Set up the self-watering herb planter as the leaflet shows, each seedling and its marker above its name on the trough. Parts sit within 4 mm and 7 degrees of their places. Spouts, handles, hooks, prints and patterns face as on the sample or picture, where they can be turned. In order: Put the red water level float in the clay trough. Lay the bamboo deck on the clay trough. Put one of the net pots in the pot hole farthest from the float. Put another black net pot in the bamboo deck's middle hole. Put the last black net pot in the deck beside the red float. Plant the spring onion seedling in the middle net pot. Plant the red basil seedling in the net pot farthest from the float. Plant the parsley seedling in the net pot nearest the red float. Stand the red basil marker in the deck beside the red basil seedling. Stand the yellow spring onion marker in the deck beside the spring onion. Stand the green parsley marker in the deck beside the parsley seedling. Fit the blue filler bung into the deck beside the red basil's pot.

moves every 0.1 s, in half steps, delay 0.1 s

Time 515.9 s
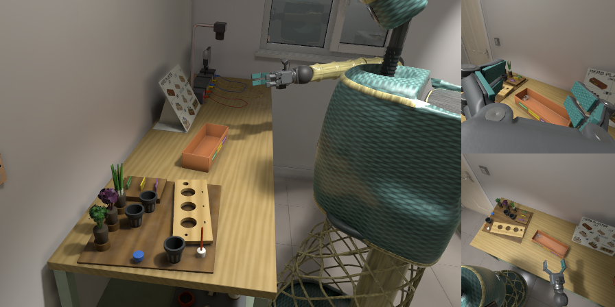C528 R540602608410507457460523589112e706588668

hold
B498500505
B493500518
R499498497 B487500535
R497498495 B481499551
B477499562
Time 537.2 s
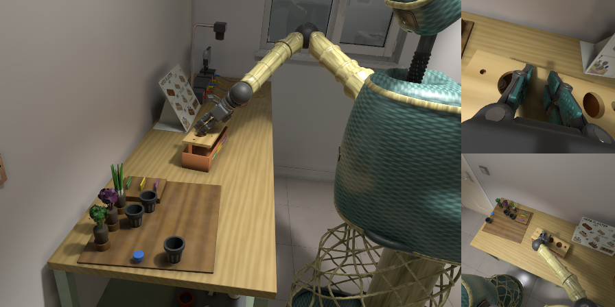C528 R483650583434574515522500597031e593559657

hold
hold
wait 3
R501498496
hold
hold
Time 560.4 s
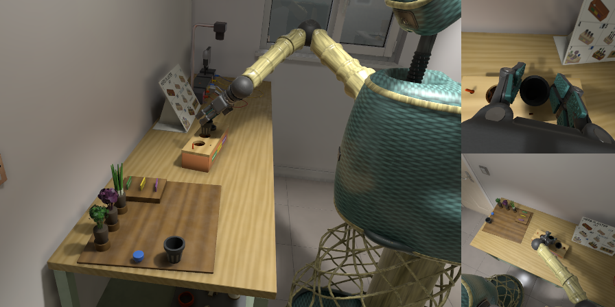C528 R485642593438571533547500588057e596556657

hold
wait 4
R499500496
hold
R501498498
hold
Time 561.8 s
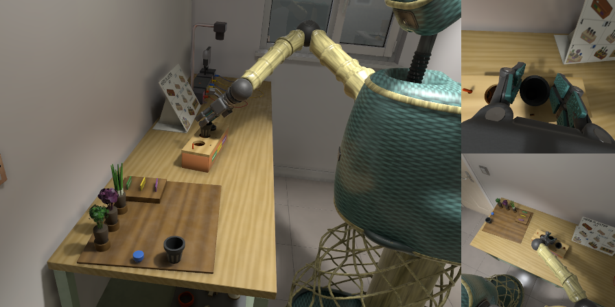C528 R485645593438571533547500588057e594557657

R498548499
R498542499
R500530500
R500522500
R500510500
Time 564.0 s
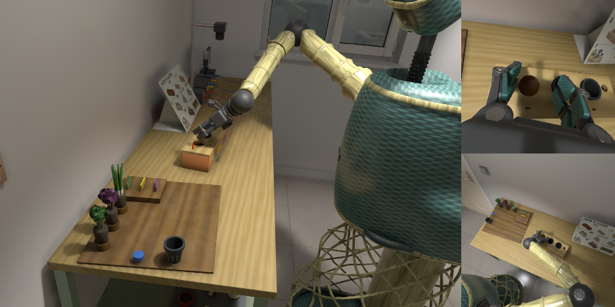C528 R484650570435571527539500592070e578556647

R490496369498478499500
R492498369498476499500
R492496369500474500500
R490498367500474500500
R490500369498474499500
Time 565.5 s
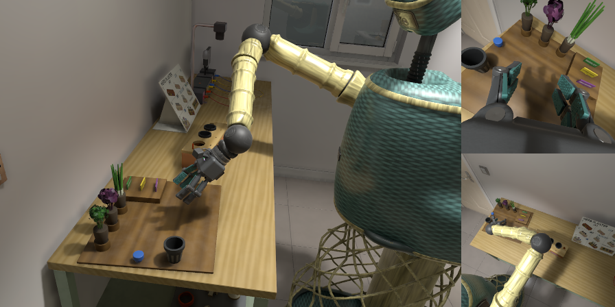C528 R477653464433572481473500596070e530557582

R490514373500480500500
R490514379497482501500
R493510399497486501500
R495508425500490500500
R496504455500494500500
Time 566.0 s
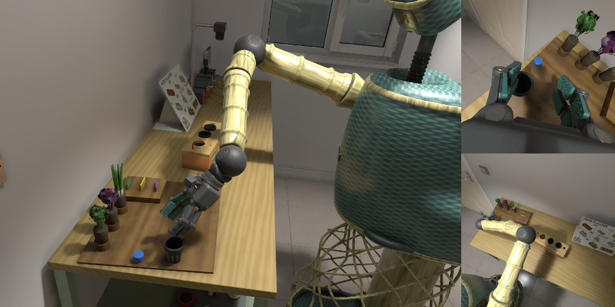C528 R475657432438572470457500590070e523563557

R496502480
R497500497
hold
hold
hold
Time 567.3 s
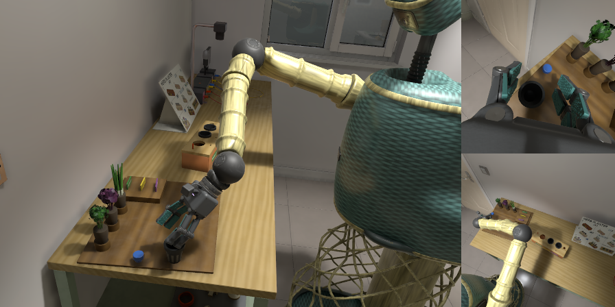C528 R474658425438572468455500589070e522565552

R506530500
R504526499
R503516499
hold
R500500500
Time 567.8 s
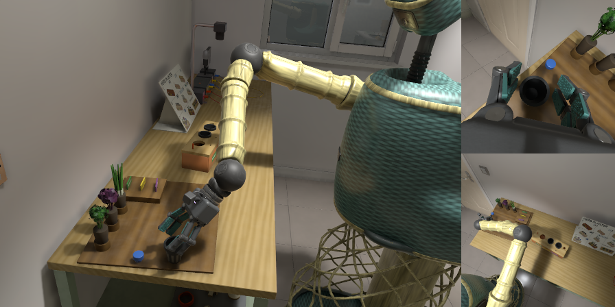C528 R475664425438572468455500589070e521569551

hold
R500500500500498500486
hold
hold
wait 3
R500494500
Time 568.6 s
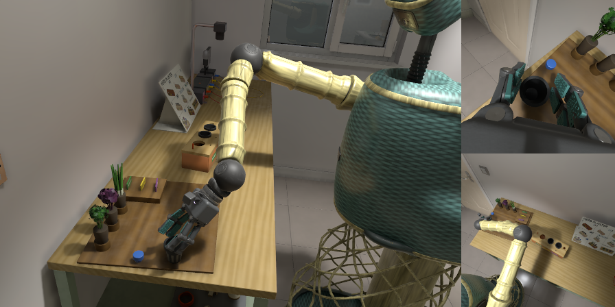C528 R475664425439572468454500589057e521569551

R501486504
R501470521500502500500
R501458542500506500500
R501452574500508500500e518454561
R503452602500510500500
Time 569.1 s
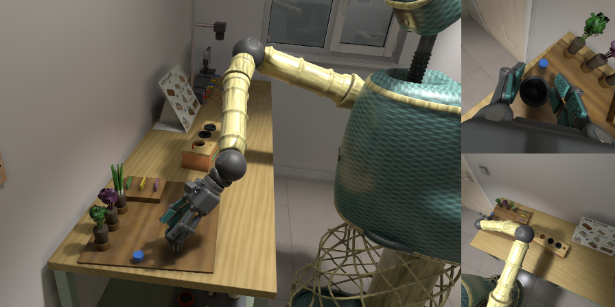C528 R476657432438572470456500590057e522565556

R505458621500514500500
R505466630500518500500
R503468633500520500500
R503468633500520500500
R505472636501520498500
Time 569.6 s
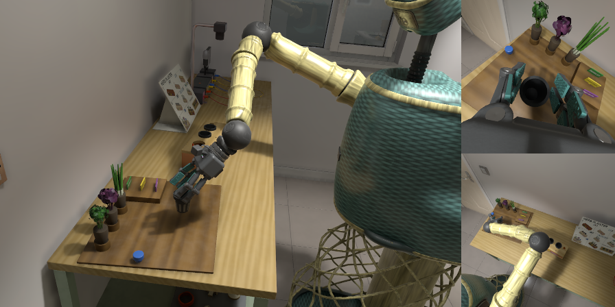C528 R477647465433571478470500595057e531554581

R505474636503522499500
R505476636503524499500
R505476634500524500500
R505478636500522500500
R504480638501522498500
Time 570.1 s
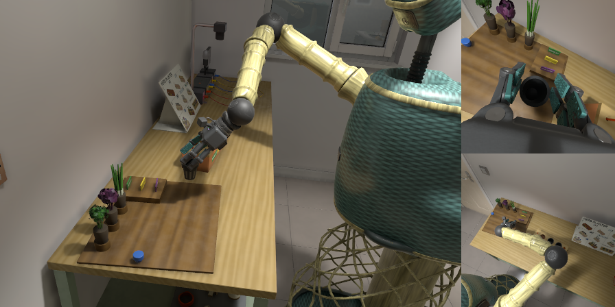C528 R478640501431572492489501599057e545548608

R504482638503524499500
R504486638503524499500
R504486638502522501500
R505488640500520500500
R507488637500518500500
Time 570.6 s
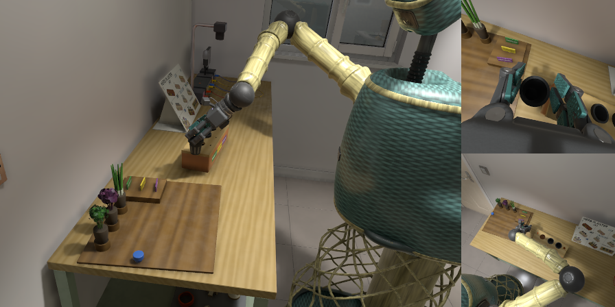C528 R479635537431572506509500600057e565546631

R505494634501518498500
R504504617503514499500
R502518597502512501500
R501530570502508501500
R500536540
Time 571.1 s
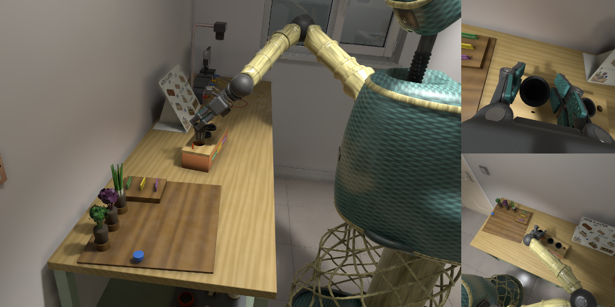C528 R480637569432572515522500598057e585551649

R501530517500502500500
R501516503500502500500
R501504498
hold
hold
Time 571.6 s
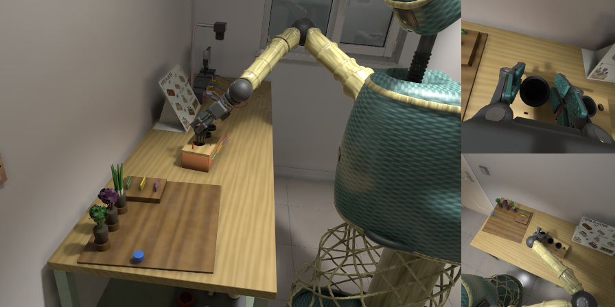C528 R481642572432572516523500597057e587555652

hold
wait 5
R499508497
R495520496
R494538498
R496550501
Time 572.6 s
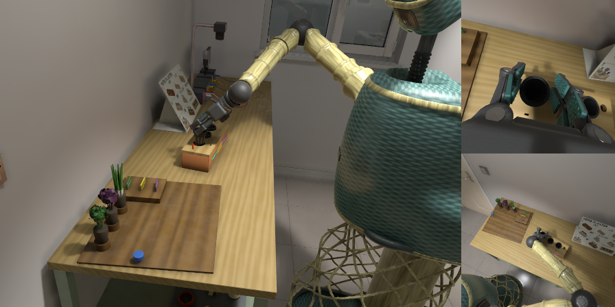C528 R480645572432572516523500597057e586555651

R497550501
R498542499
R499530497
R501522498
R500510500
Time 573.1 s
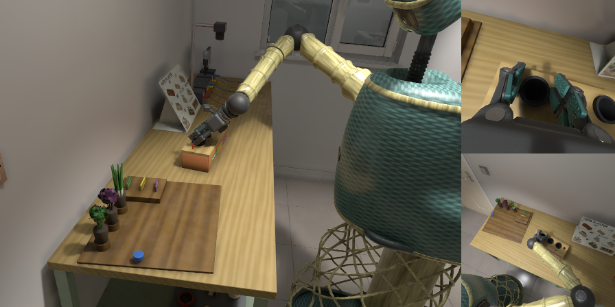C528 R479656572432572516523500597057e581561651

R500502500
hold
hold
R501500498500500500510
hold
hold
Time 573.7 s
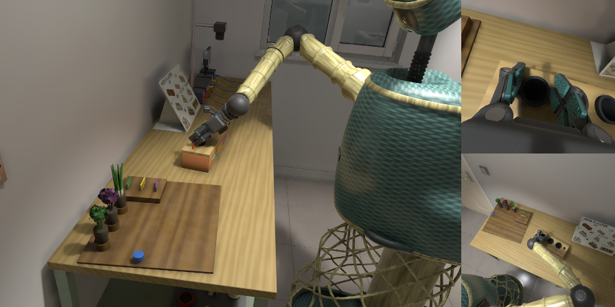C528 R479657572432572516523500597062e581562651

hold
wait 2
R500494500
R501486498
R500466494
R499446483e506474494
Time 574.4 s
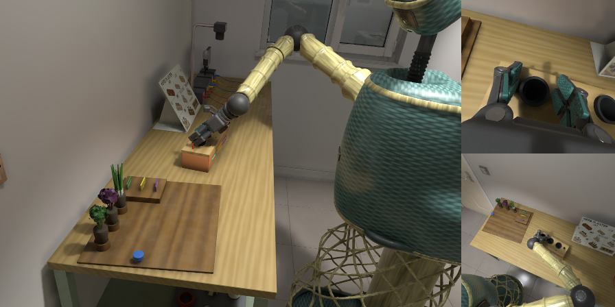C528 R479656572432572516523500597068e581562651

R490438459500496500500e490468480
R477446434500494500500e466464462
R459466407500492500500e437470442
R449490389500488500500
R444504379502484501500
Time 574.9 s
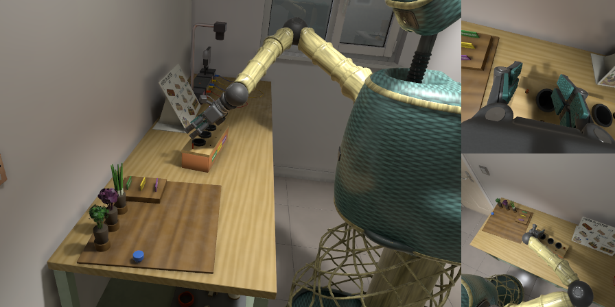C528 R475643559432572513519500598068e575554643

R444510379502484501500
R445514377499484502500
R445518377499482502500
R444520379499482502500
R446524382499482502500
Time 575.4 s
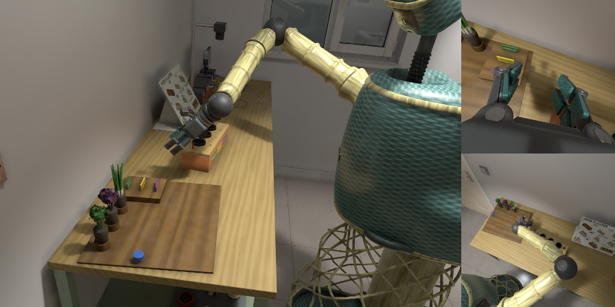C528 R459646527430572504505499600068e551553620

R444526379499482502500
R444528379499482502500
R445528384499484502500
R449528389499486502500
R457524406497488501500
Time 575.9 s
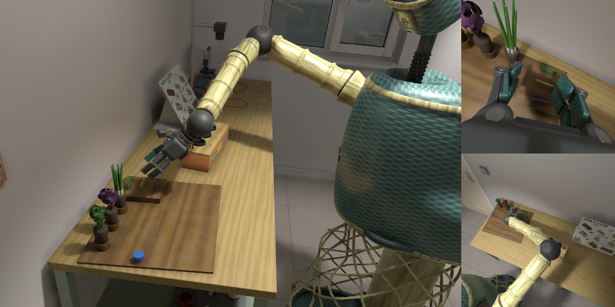C528 R445653495430571493490499599068e534560596

R466518428497492501500
R480510458499496502500
R492506480
R496502494499498502500
hold
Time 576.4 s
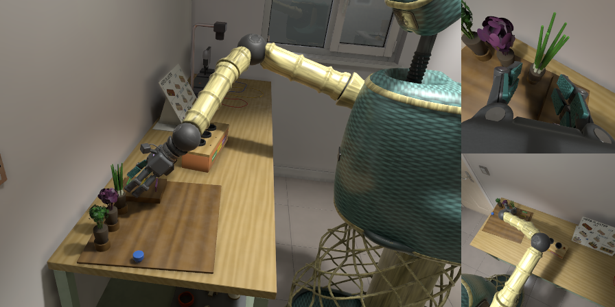C528 R437657478430571489484500599068e527565582

hold
hold
hold
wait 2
R501500503
hold
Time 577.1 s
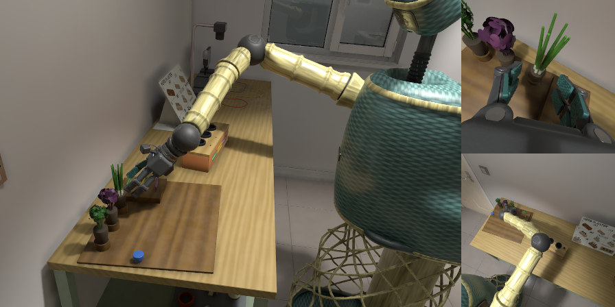C528 R437657478430571488483500599068e527566582

hold
hold
R488508498500500500486
R474518496
R459524491
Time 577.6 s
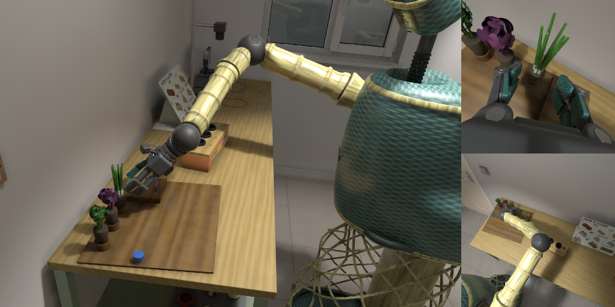C528 R436658478430570488483500599068e527566582

R451522489
R454512492500500500500
R464504495
R480502496
hold
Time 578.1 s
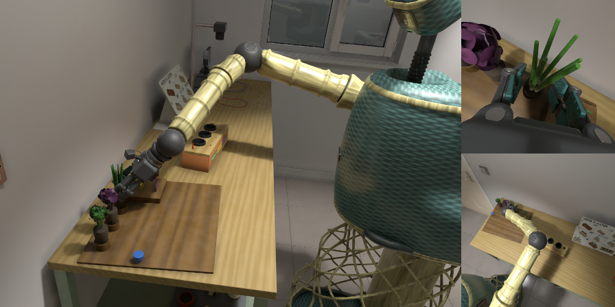C528 R425662476431571488483500599054e524572576

R500498500
hold
hold
hold
R500500500500500500483
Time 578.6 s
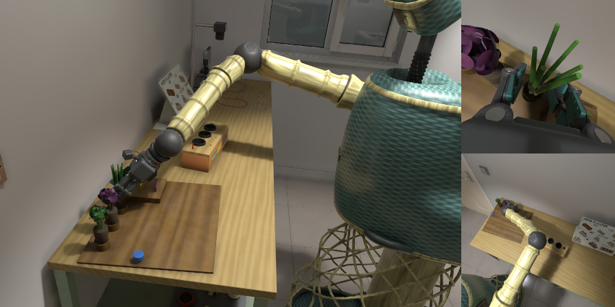C528 R424662476430571488483500599054e524572575

hold
hold
hold
hold
hold
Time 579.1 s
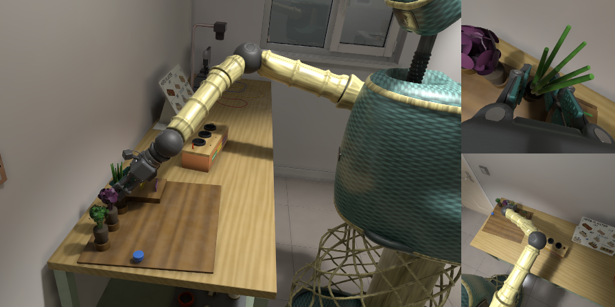C528 R424662476430571488483500599037e524572575

R501496498
R501488498
R501474498
R500458500
R502438501
R503424505
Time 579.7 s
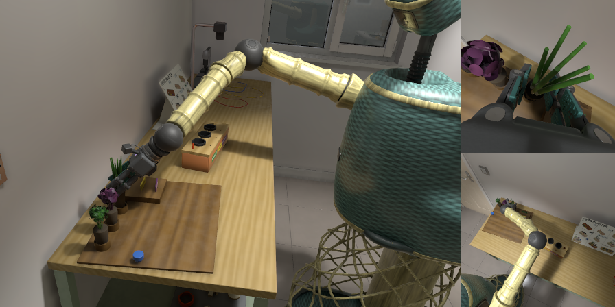C528 R424656476430571488483500599037e524569576

R510420516
R519424533500504500500
R532440563500506500500
R546458586501508498500
R552472605501512498500
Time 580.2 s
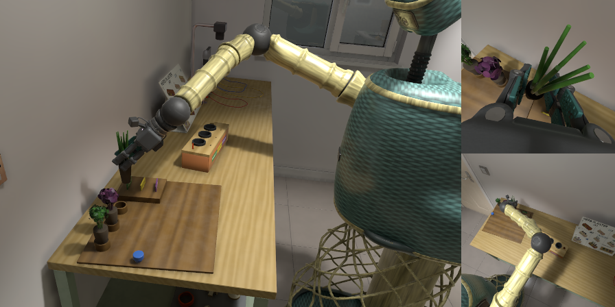C528 R429637486430571490486500599037e531556584

R559484611500514500500
R560488614500516500500
R559490616501516498500
R559492616501516498500
R561494616501518498500
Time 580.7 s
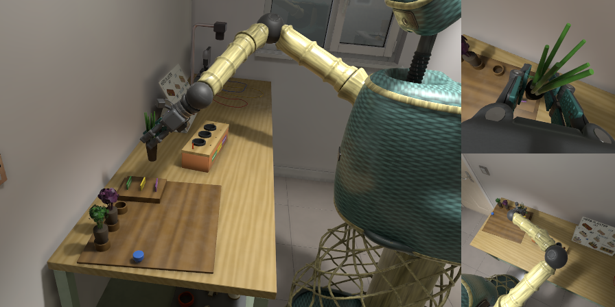C528 R443633512429571498498500600037e545548608

R561494616500520500500
R561496616501520498500e568500583
R559500616501518498500e571504580
R559502616503518499500e574504576
R561504616503518499500e579506574
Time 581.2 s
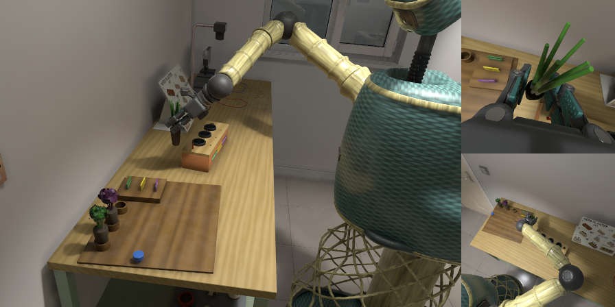C528 R461632546430571510515501599037e564547630

R561504616500518500500
R561508616500516500500
R561508616501516498500
R559512609501514498500
R552514599500512500500
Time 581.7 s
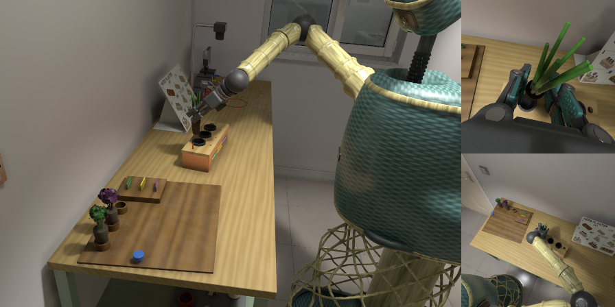C528 R477633577432571520529500596037e587550650

R541522576503508499500
R527524553503506499500
R513520525
R505512510
R501504503
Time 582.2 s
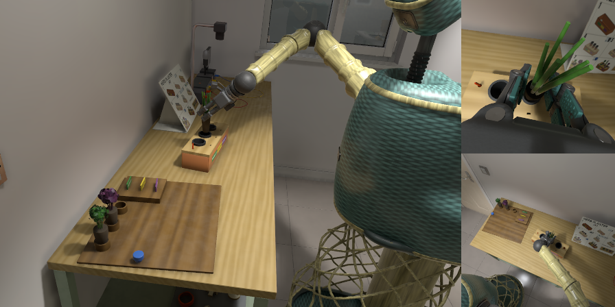C528 R485638592434571524534500594037e602557660

hold
hold
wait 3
R501500498
R499500496
hold
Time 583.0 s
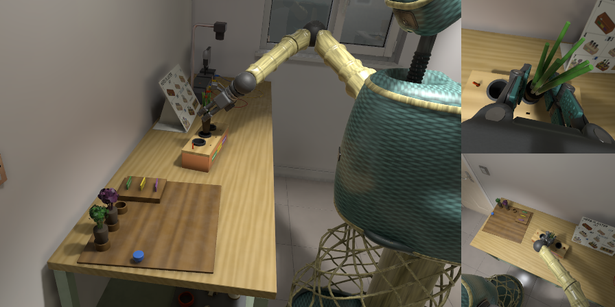C528 R485638592434571525535500594037e602557660

R501498498
hold
hold
R498504499505500504500
R499514497512500508500
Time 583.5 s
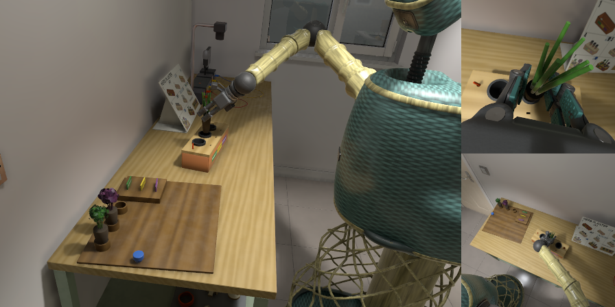C528 R485638592434571525535499594037e602557660

R499532497514500509500
R499546497512500508500
R499552497
R500552500
R500540500502500501500
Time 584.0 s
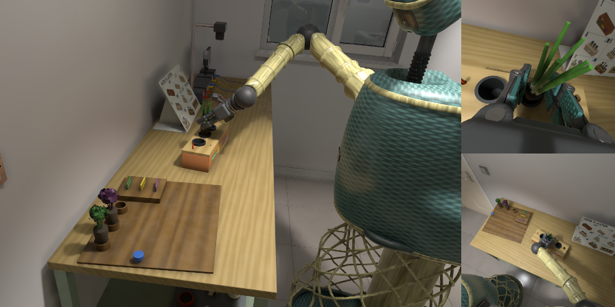C528 R485647592430564531535493594037e596561659

R501526498
R501514498
hold
hold
R501500498500500500529
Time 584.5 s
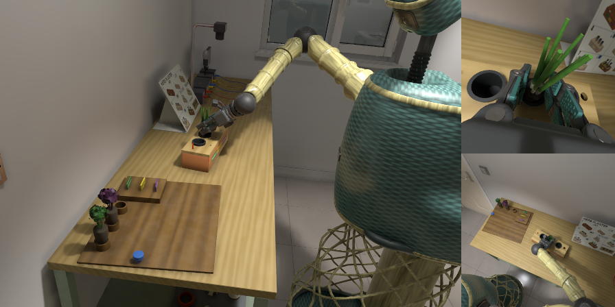C528 R485654592429563531535493593037e593564658

hold
hold
hold
hold
hold
